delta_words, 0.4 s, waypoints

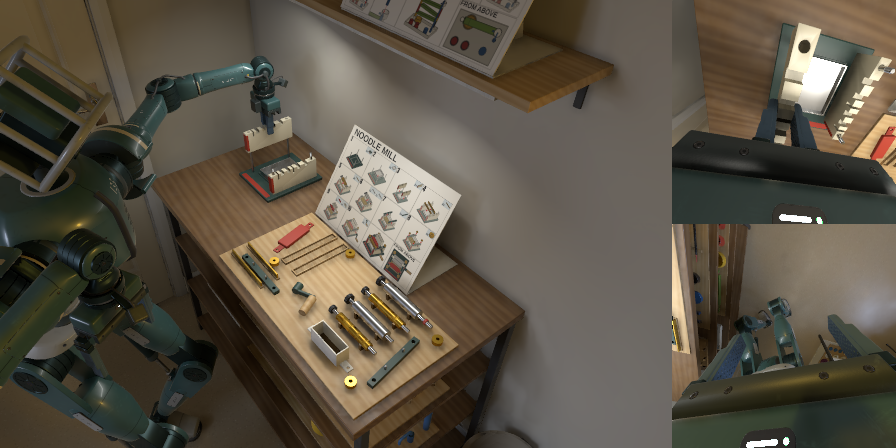R -362 740 550, -1 100 0, -39 0 -92, 110. L -226 897 1515, 0 100 0, 60 0 -80, 18. Base. Camera 1854, 0 65 76, 100 0 0

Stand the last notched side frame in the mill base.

R near 1 L left 1 down 34 tipaway 0 close 18 B500500500
